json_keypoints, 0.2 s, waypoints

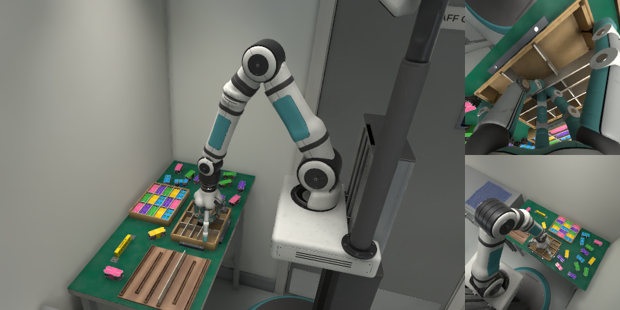R 425 -56 31, 4 1 -100, 100 -8 4, 2, tips 0 -8 146, 105 -34 135, 6 7 148, -7 8 147, -106 -34 135. Base. Camera 144 918 917, 17 -84 -51, -97 -22 4
{"arm": {"points": [419.9, -57.8, 151.0, 413.6, -55.2, 30.7, 435.9, -57.1, 31.6], "thumb": [0.0, -8.2, 146.1], "index": [105.0, -34.3, 135.2], "middle": [6.1, 6.8, 147.6], "ring": [-7.0, 7.6, 147.5], "little": [-106.3, -34.5, 134.9]}, "base": [0.0, 0.0, 0.000]}

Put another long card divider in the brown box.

{"arm": {"points": [420.6, -58.9, 150.3, 415.4, -56.3, 30.0, 435.4, -58.0, 30.8], "thumb": [0.0, -6.5, 145.3], "index": [105.5, -34.5, 134.7], "middle": [2.8, 3.7, 146.4], "ring": [-4.1, 5.5, 145.7], "little": [-105.4, -34.2, 135.2]}, "base": [-0.1, 0.3, 0.000]}
